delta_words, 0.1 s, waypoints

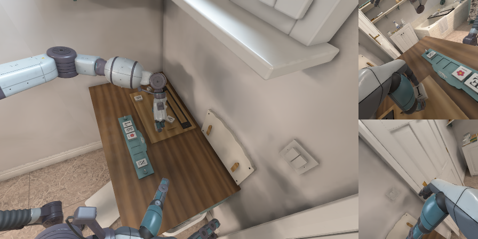R 55 433 92, 53 40 75, 79 10 -61, 119, tips 21 -14 152, 30 130 154, 6 130 155. L -51 785 580, -2 100 1, -28 -2 96, 27, tips 22 -25 153, 22 -90 154, 9 -54 80. Base. Camera 855, 7 78 62, 100 -9 0

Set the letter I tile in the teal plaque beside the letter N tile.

R left 1 tipaway 0t500500500 L left 30 near 50 ccw 32 close 15t501486498i502513498m500499499 B500500500
